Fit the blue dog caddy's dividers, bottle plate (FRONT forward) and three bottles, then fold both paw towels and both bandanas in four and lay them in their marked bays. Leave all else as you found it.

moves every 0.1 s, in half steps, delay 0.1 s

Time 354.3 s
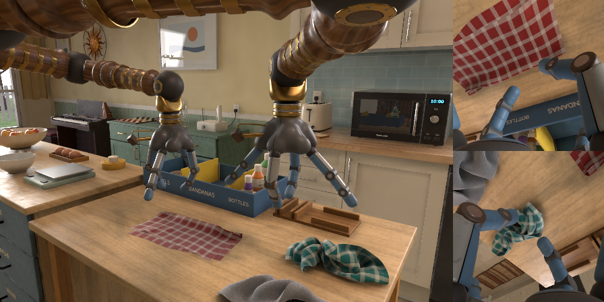C513 R533565425500600500553500585047t500467679i642500661m500533679r355500658e527474323 L461577480500600500406500533047t500533679i646500657m500467679r354500657e374492536

R510492478 L499496487500524500500
R506492485 L498496491500516500500
R503494490 L497498495500510500500
hold
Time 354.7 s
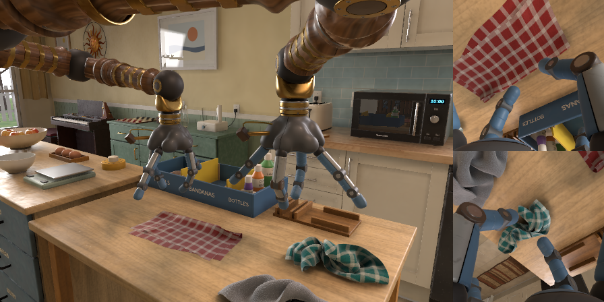C513 R535564422500600500553500585047t500467679i643500661m500533679r355500658e525474320 L461576478500600500411500545047t500533679i646500657m500467679r354500657e376491536

L496498499
hold
hold
L501502496
L502510492500502500500
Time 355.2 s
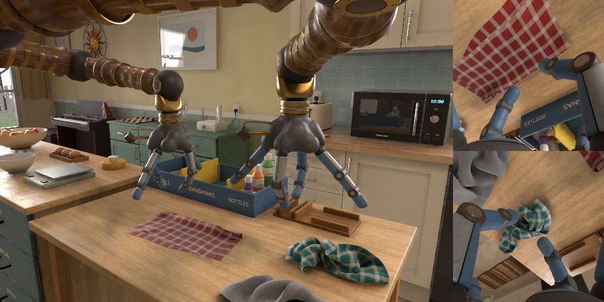C513 R535564422500600500553500585047t500467679i643500661m500533679r355500658e525473319 L461576478500600500411500546047t500533679i646500657m500467679r354500657e376491535

L506520485500506500500
L511528480499508498500
L515536475501510498500
L515540473500510500500
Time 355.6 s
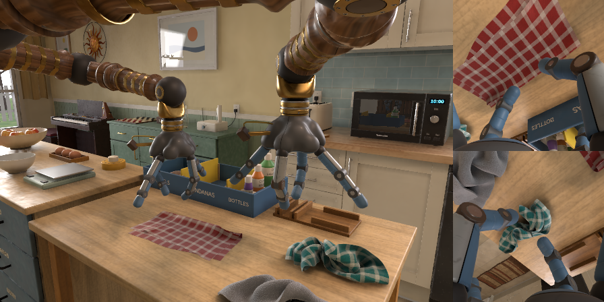C513 R535564422500600500553500585047t500467679i643500661m500533679r355500658e525473319 L464583474500600500414500551047t500533679i646500657m500467679r354500657e380495533

L516542471500510500500e533518478
L516542471501510498500
L515542473501512498500
L513542474500512500500
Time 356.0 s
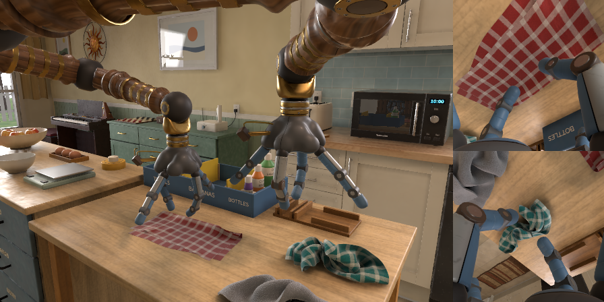C513 R535564422500600500553500585047t500467679i643500661m500533679r355500658e525474319 L468592467500600500419500558047t500533679i646500657m500467679r354500657e386499528

L509534482
L503524490501502498500
L499520498
L496520499
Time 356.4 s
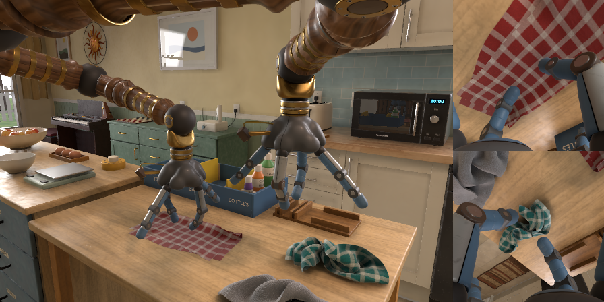C513 R535564422500600500553500585047t500467679i643500661m500533679r355500658e525473319 L470598465500600500420500561047t500533679i646500657m500467679r354500657e389503525

L498518499
L498514499
L498510499
L498506499
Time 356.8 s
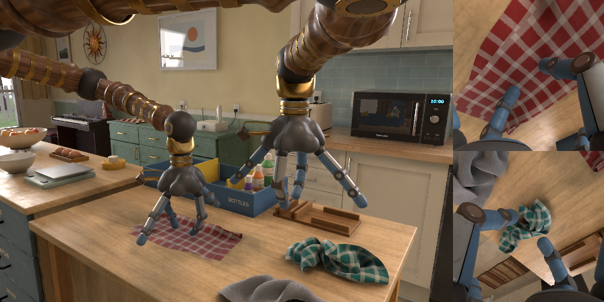C513 R535564422500600500553500585047t500467679i643500661m500533679r355500658e525474319 L470603465500600500420500561047t500533679i646500657m500467679r354500657e388506524

L498504499
L496504499e505498497
hold
hold
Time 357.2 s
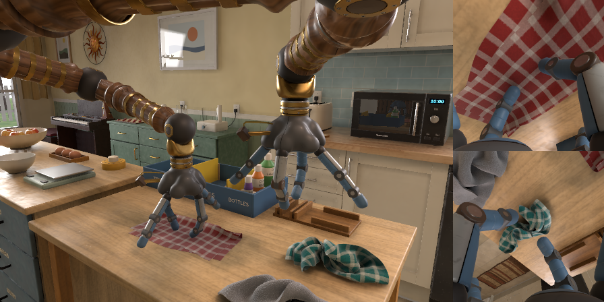C513 R535564422500600500553500585047t500467679i643500661m500533679r355500658e525473319 L470604465500600500420500561047t500533679i646500657m500467679r354500657e389505524

hold
Lt500494500m500506500
hold
Lt500494500
Lt500494500m500506500
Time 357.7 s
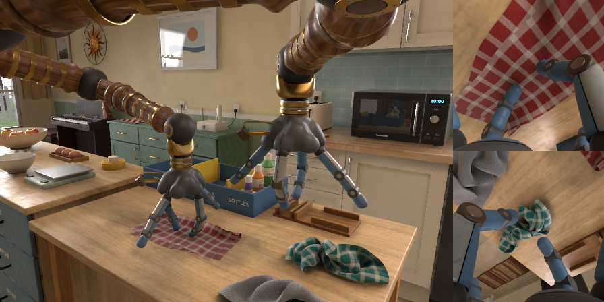C513 R535564422500600500553500585047t500467679i643500661m500533679r355500658e525474319 L470604465500600500420500561036t500527679i646500657m500472679r354500657e389505524

Lt500494500m500506500
Lt500494500m500506500
L498502501t500494499m500507499
Lt500494499m500506499
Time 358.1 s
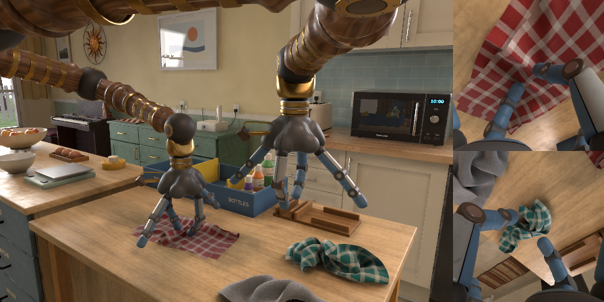C513 R535564422500600500553500585047t500467679i643500661m500533679r355500658e525474319 L470604465500600500420500561023t500521679i646500657m500478679r354500657e389505524

Lt500494500m500506500
Lm500505500
Lt500495500m500505500
Lt500494500m500506500
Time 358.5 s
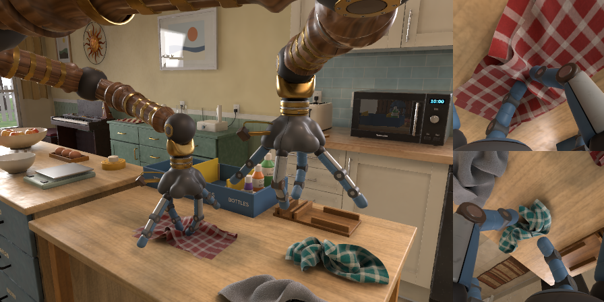C513 R535564422500600500553500585047t500467679i643500661m500533679r355500658e525474319 L470604465500600500420500561012t500515679i646500657m499483679r354500657e389505524

Lm501506499
Lt500494499m500507499
Lt500494497i499500501m500509496r501500501
Lt500484490i494500505m500523486r504500504
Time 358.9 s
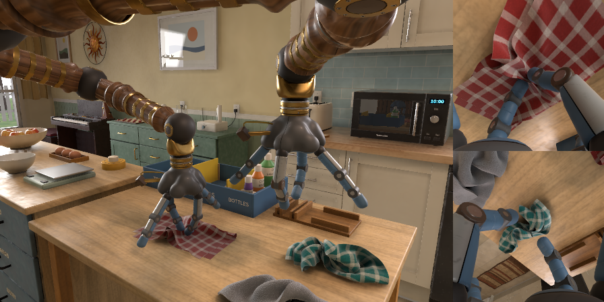C513 R535564422500600500553500585047t500467679i643500661m500533679r355500658e525474319 L470603465500600500420500561002t500510679i646500657m500488680r354500657e389505524

L496502499t500476483i493500506m500534474r507500506
Lt500474481i492500506m500538470r509500507
R496496499 Li492500506r510500508
Li492500506r507500505
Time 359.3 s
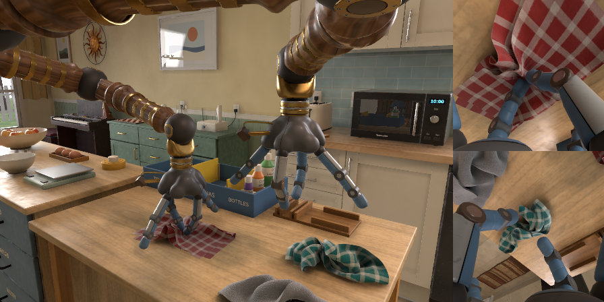C513 R535564422500600500553500585047t500467679i643500661m500533679r355500658e525474319 L470604465500600500420500561000t500508678i639500663m500489679r364500666e389506524

Li492500505r503500502
Li492500505r502500501
Li492500505r504500502
Li492500505r505500503
